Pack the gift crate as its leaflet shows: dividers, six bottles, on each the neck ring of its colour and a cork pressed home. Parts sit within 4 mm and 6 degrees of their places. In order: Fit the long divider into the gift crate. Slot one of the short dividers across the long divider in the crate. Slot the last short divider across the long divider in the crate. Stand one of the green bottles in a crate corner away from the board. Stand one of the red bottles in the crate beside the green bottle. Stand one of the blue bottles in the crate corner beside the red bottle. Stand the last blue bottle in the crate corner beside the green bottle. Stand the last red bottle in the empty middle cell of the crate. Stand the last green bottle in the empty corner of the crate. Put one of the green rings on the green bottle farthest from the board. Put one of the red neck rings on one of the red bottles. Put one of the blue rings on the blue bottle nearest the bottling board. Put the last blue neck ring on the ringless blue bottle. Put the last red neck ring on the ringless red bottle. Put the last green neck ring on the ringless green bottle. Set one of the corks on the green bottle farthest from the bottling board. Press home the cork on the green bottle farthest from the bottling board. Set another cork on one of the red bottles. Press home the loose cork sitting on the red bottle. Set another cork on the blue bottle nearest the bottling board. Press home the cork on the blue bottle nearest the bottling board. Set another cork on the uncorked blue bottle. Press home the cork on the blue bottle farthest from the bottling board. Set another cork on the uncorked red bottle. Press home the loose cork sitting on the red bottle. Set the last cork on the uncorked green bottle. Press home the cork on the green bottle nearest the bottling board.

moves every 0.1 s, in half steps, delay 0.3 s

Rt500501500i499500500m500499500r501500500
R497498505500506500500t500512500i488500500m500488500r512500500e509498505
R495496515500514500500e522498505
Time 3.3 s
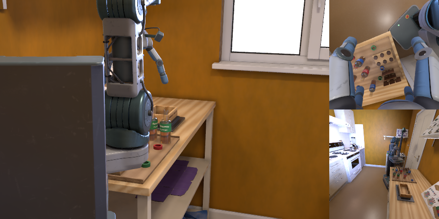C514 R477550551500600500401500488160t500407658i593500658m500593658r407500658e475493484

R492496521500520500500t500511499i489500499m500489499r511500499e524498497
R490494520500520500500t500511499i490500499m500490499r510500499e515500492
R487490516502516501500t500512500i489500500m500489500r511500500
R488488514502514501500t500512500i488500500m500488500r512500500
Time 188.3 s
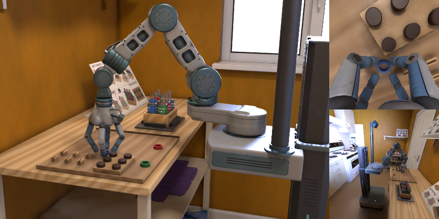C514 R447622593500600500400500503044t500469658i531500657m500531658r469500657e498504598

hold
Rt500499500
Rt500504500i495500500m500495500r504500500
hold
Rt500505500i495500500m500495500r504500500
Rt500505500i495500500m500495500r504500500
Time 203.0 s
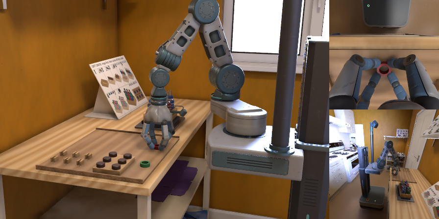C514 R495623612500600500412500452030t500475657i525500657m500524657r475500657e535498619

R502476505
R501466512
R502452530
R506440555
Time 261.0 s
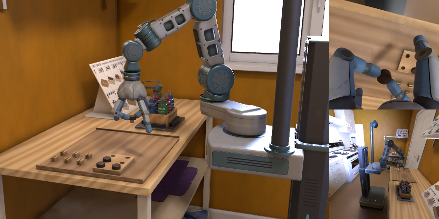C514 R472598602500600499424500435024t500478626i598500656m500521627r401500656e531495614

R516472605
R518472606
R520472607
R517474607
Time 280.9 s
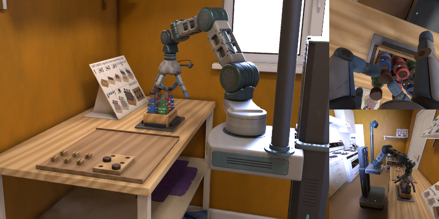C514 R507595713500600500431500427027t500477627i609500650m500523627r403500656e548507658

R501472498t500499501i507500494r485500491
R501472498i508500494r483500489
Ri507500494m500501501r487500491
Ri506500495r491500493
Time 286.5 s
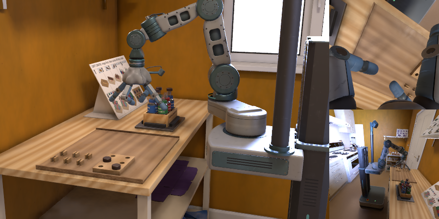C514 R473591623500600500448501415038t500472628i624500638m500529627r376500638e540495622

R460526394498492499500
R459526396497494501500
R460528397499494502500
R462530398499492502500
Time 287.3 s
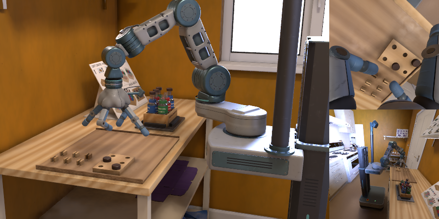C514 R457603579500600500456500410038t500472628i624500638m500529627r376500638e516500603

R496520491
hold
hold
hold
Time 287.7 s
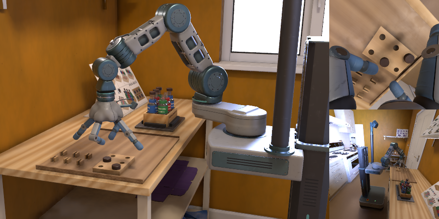C514 R453611568501600501459501409038t500472628i624500638m500529627r376500638e506505594

R502516501
R502534501500498500500
R502552501
R500556500
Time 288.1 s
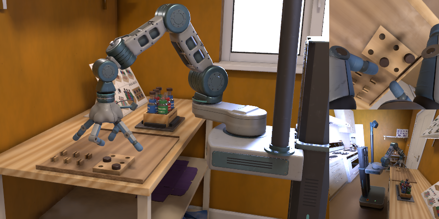C514 R452611568500600500459500409038t500472628i624500638m500529627r376500638e506505594

R500550500
R500536500e491522500
R502524501e496518503
R502516501e495506497
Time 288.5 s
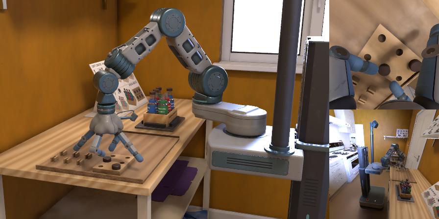C514 R453622568500600500460500408038t500472628i624500638m500529627r376500638e502508592

R499510497
hold
hold
hold
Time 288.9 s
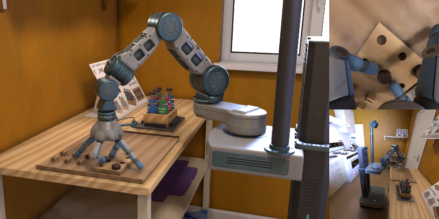C514 R453627568500600500460500408038t500472627i624500638m500529627r376500638e500512591

R500504500
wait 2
Rt500505500m500495500
hold
Rt500505500
Rt500504501m500496501
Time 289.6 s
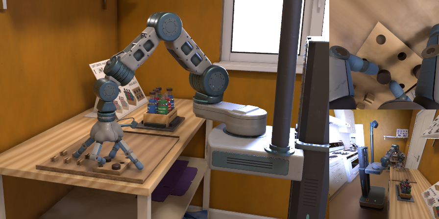C514 R453627568500600500460500408038t500472627i624500638m500528627r376500638e499512591

Rt500504501m500496501
Rt500499500m500499500
Rt500500499i498500502m500498498r503500503
Rt500502497i494500505m500496496r506500505
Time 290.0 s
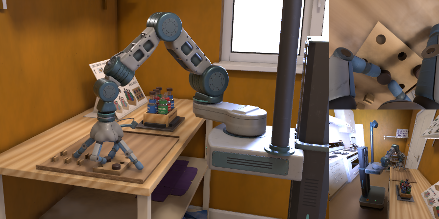C514 R453627568500600500460500408026t500478627i624500638m500523627r376500638e499512591

Ri493500506r507500506
Rt500503498i493500506m500495497r507500505
R500498500i493500505r507500505
R500494500i493500505r507500505
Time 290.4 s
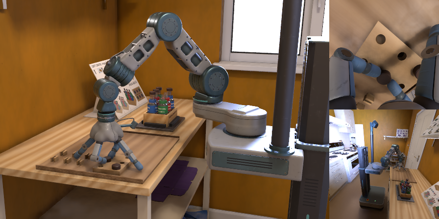C514 R453627568500600500460500408025t500478626i622500640m500522626r379500640e499512591

R501490503i493500505r507500505
R501484503i493500505r507500505
R500472500500502500500i493500505r507500505
R502458501500504500500i493500505r507500504
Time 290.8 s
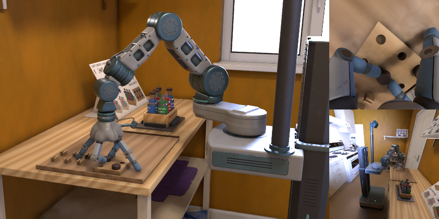C514 R453627568500600500460500408024t500479626i615500646m500522626r386500646e499512591

R504442513500506500500i495500503r507500504
R511424532500506500500i499500500
R519420555500506500500i502500499r505500503
R528430573500508500500i499500500r504500502
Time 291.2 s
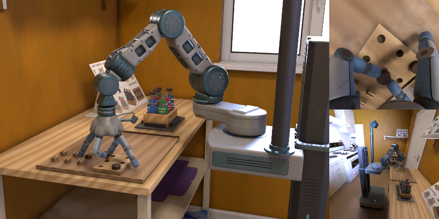C514 R453621568500600500459500409024t500479626i607500652m500522626r394500652e502509592

R533446586500508500500
R535458594501506498500i499500500
R538464598501506498500i497500502r501500500
R538466598501508498500i495500502r501500500
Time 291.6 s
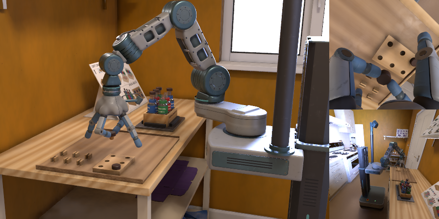C514 R457606579499600500454500411024t500479626i606500652m500522626r400500655e513501601

R538468598500508500500
R535468599500508500500
R537468600501508498500i498500501
R538468598501508498500
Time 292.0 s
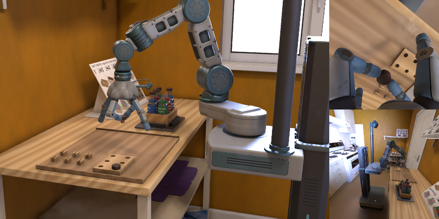C514 R465597599500600500450500413024t500479626i602500654m500522626r402500656e526497612

R538468598501508498500
R538468598501508498500
R537472600500508500500
R537474600500506500500
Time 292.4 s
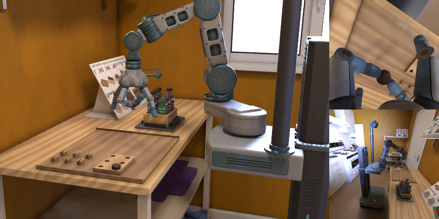C514 R472591620500600500445499416024t500479626i598500655m500522626r403500656e538495620

R539478600501508498500e528502528
R537480600503508499500
R538484602502508501500
R538488602500508500500
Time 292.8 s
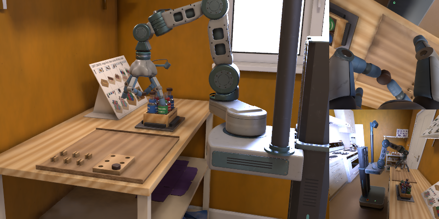C514 R481584641500600499441499419024t500479626i598500656m500522626r403500656e547494625

R538492602501508498500
R538494602503508499500
R538494602502508501500
R541494601500508500500
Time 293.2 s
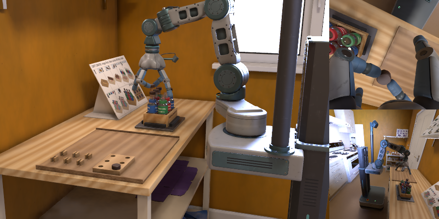C514 R489581662500600499436499423024t500479626i598500656m500522626r403500656e550495631

R538496598500506500500
R534498591503506499500
R527510574503508499500
R518528552502508501500
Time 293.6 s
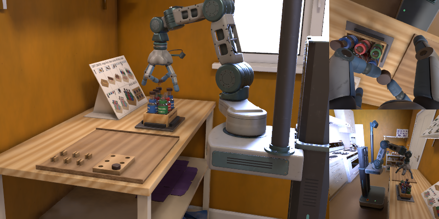C514 R497579684500600499432499427024t500479626i598500656m500522626r403500656e550497639

R511542528502508501500
R505542512
R499530502503504499500
R498514499
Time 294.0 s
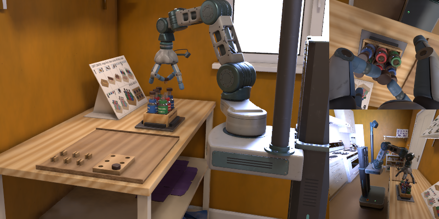C514 R503582700500600499429499430024t500479626i598500656m500522626r403500656e549500647

R498502499500502500500
hold
hold
R501502498
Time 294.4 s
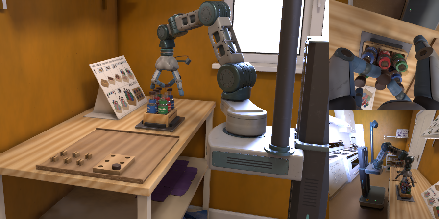C514 R504588701500600500427500432024t500479626i598500656m500522626r403500656e548501649

R503504495
R503508495
R502510496
R500512500
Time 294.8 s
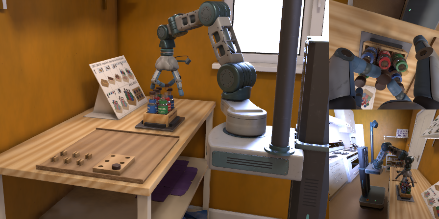C514 R503588701500600500426500433024t500479626i598500656m500522626r403500656e548501649

R500512500
R500512500
R500512500
R500512500
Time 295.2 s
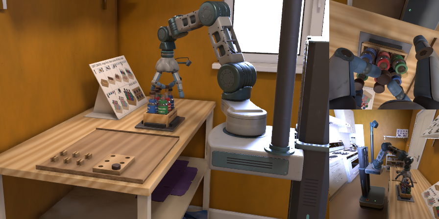C514 R504590701500600500426500433024t500479626i598500656m500522626r403500656e548501649

R501514498
R500498500
hold
hold
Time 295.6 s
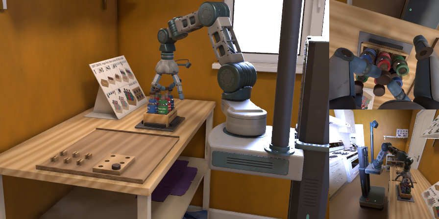C514 R504592701500600500426500433023t500479625i598500656m500521626r403500656e548502650

hold
hold
hold
R501498498
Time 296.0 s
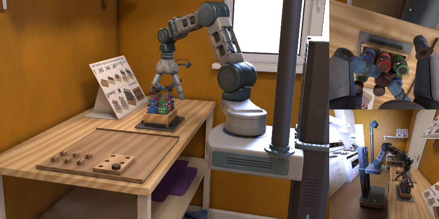C514 R504592701500600500426500433024t500479626i598500656m500521626r403500656e548502650

R501494498
R500490500
R500488500
hold
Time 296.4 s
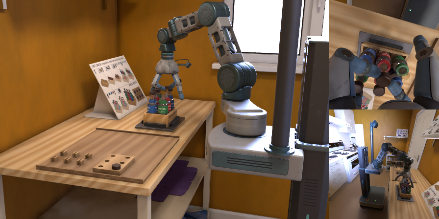C514 R504592701500600500426500433024t500479626i598500656m500521626r403500656e548502650

R501498498
R501506498
R501510498
R500512500
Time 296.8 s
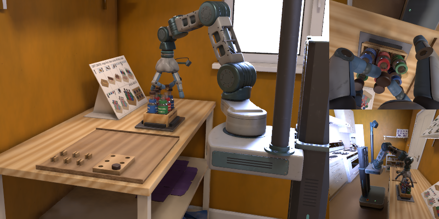C514 R504590701500600500426500433024t500479626i598500656m500521626r403500656e548501649

R500512500
R500512500
R500512500
R500510500
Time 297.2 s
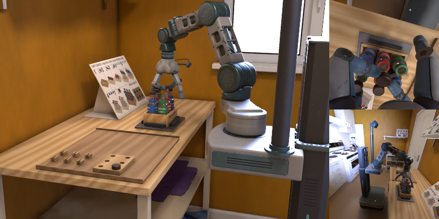C514 R504592700500600500426500433024t500479626i598500656m500521626r403500656e548501649

R500500500
hold
hold
hold
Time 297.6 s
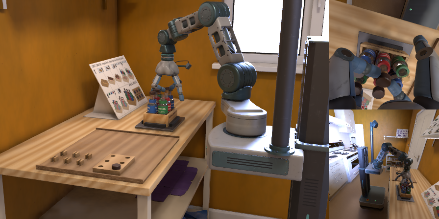C514 R504594701500600500426500433023t500479625i598500656m500521625r402500656e548502650

hold
hold
hold
R500504500
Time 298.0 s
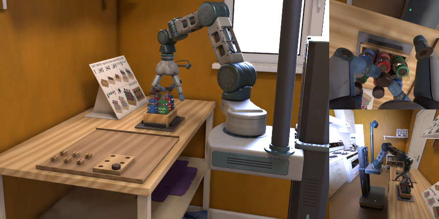C514 R504593700500600500426500433024t500479626i598500656m500521626r402500656e548502650

R498506499
R498508499
hold
R500508500
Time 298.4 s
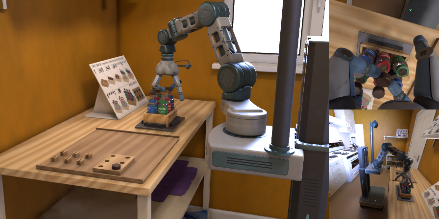C514 R504594701500600500426500433024t500479626i598500656m500521626r402500656e548502650

hold
R501508498
hold
hold
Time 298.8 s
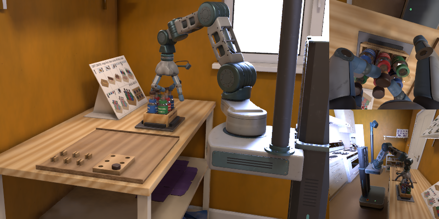C514 R504594701500600500426500433023t500479625i598500656m500521625r402500656e547502650

hold
hold
R499500502504500505500
R499498502509500509500
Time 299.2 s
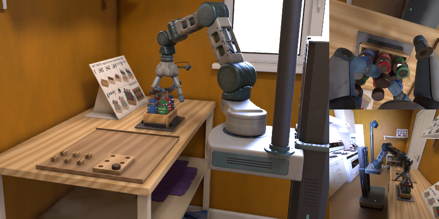C514 R504595700500600500426500433024t500479626i598500656m500521626r402500656e547502650

R499498502512500511500
R499498502514500512500
R499500502514500512500
R499498502512500513500
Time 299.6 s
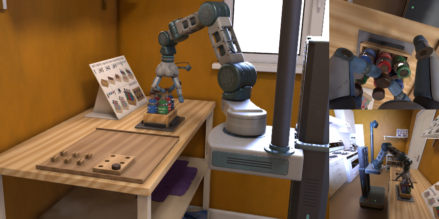C514 R503595701497600503426500433024t500479626i598500656m500521626r402500656e549501649

R499500502507500508500
R499504502
R497506501
R498508499
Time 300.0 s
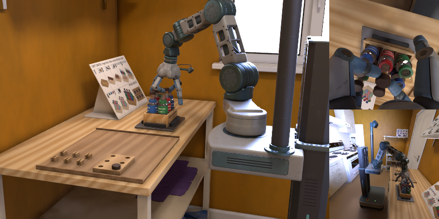C514 R503595701489599512426500433024t500479626i598500656m500521626r402500656e554499645

R500506500
R500506500
hold
hold
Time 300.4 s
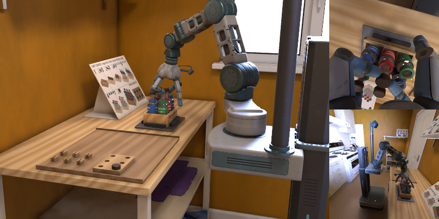C514 R503596702487598514426500433024t500479626i598500656m500521626r402500656e554499645

hold
Rt500502499m500497498
Rt500501500m500499500
Rt500498500m500502500
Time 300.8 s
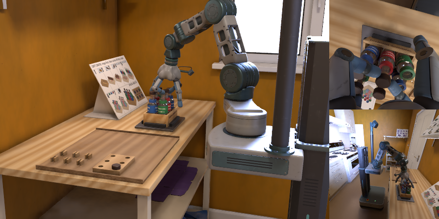C514 R503597702487598514426500433024t500479626i598500656m500521626r402500656e554499645

Rt500497500m500503500
hold
hold
R500498500497500496500t500499500i511500494m500501500r489500494
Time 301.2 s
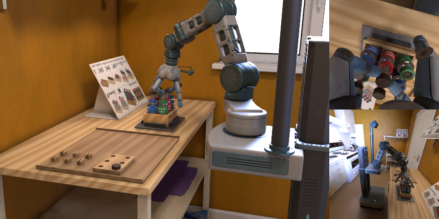C514 R503597702487598513426500433026t500478626i598500656m500523627r402500656e554499645

R501490498493500492500t500499501i517500490r485500492
R501482498489500490500t500499501i517500489m500501501r485500491
R503478499488500489500i515500489r486500490
R502478501486500488500i511500492r488500490
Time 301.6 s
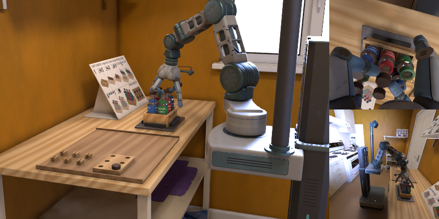C514 R503596702488598513426500433030t500475626i600500655m500525627r400500655e553499645

R500482500488500489500i507500494r491500493
R500486500491500491500i504500496
R501492498r497500498
hold
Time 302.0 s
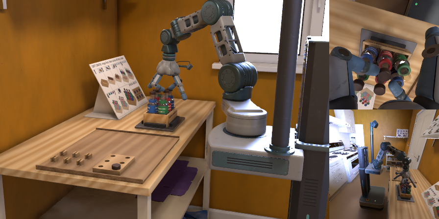C514 R503592701496600504426500433032t500475627i620500642m500525627r382500643e550500648

hold
hold
Rt500505500m500495500
hold
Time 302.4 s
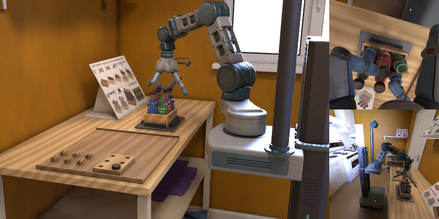C514 R504590701500600500426500433032t500475627i624500639m500525627r376500638e548501649

Rt500505500m500495500
Rt500505500m500495500
Rt500505500m500495500
Rt500502499m500497498
R500500500498500499500t500501500m500498500
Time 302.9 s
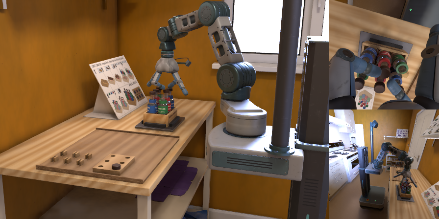C514 R504590701500600500426500433021t500480627i624500639m500520627r376500638e548501649

Rt500503498i499500501m500496497r501500501
R500502500t500501501i500500499m500499501r500500499
R500508500t500500501r500500499
R500514500i501500499r499500499
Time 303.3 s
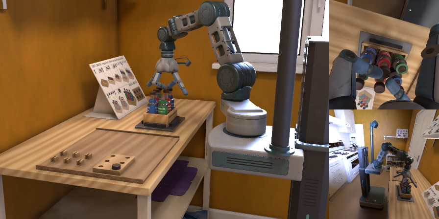C514 R504590701500600499426500433014t500484627i624500639m500516627r376500638e548501649

R499522502
R500528500
R500536500
R501538498t500497504m500503504
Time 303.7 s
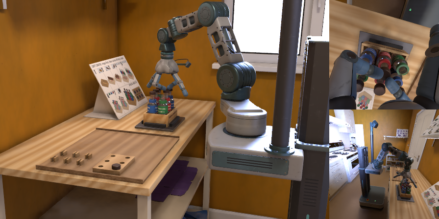C514 R504592701500600500426500433011t500485626i624500638m500515626r376500638e547502650

R501536498m500504505
R499536497t500498504i497500503m500500503r503500503
Rt500500502i493500506m500496500r507500506
R499520497t500502500m500492497
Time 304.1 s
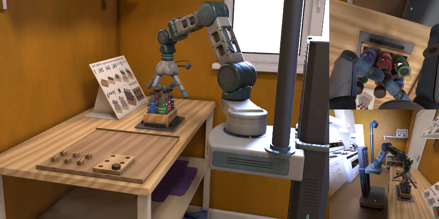C514 R504594701499600501426500433008t500487622i624500638m500514621r376500638e547502650

R499488497t500501502i493500505m500494499r507500505
R497468496t500500503i493500505m500497501r507500505
R499470497t500494506i507500494m500508508r493500494
Rt500494505i508500493r492500494
